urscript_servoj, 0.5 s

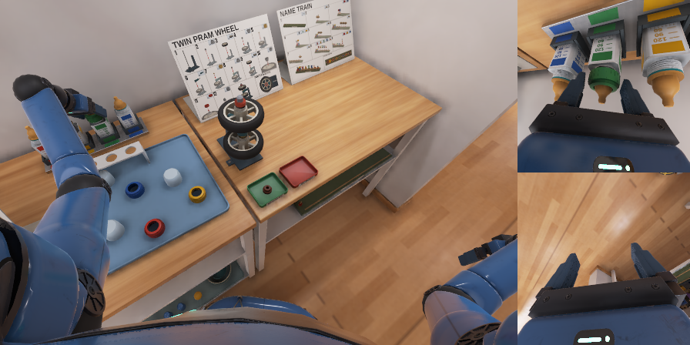R joints 56 27 78 0 -105 -56, 367 -642 711, 0 0 -100, 0 100 0, 94. L joints 42 51 63 16 -82 -26, 655 658 906, 56 14 -82, -25 97 -1, 64. Torso joints 532. Base. Head 7 55. Camera 102 9 1447, 57 7 -82, 12 -99 0
servoj([0.9784, 0.4713, 1.3547, -0.0005, -1.8262, -0.9784]) # right
rq_move(0) # right
servoj([0.7402, 0.8892, 1.0922, 0.2795, -1.4368, -0.4468]) # left
rq_move(80) # left
set_torso([0.532])
set_base([0.000, 0.000, 0.0000])
set_head([0.1235, 0.9586])

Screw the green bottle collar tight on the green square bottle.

servoj([0.9785, 0.4715, 1.3538, -0.0003, -1.8257, -0.9785]) # right
servoj([0.5498, 0.9246, 1.0225, -0.3491, -1.4468, 0.5968]) # left
set_base([0.000, 0.000, 0.0003])
